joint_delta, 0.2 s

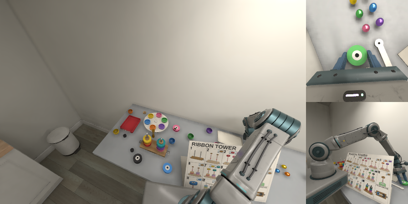R joints 43 63 8 75 -46 50 -64, 486 -472 24, -26 -37 -89, -83 56 1, 57. Torso joints 610. Base. Camera 8 161 781, 75 10 -65, 13 -99 0

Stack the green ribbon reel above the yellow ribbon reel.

R480455496567500491533490 B500500500
